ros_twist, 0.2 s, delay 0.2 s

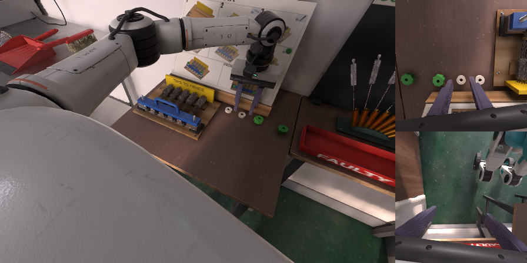R 330 -345 224, 0 0 -100, 0 100 0, 128. L 573 182 38, 0 0 -100, -29 96 0, 43. Base. Head 38 52. Camera 129 46 453, 49 38 -78, 62 -79 0

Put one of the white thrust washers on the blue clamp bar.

right_twist: {linear: {x: 0.000, y: 0.000, z: 0.000}, angular: {x: 0.00, y: 0.00, z: 0.00}}
right_gripper: {position: 0.128}
left_twist: {linear: {x: 0.001, y: -0.001, z: -0.025}, angular: {x: 0.00, y: 0.00, z: 0.00}}
left_gripper: {position: 0.043}
cmd_vel: {linear: {x: 0.000, y: 0.000}, angular: {z: 0.00}}
head: {pan: 0.00, tilt: 0.00}
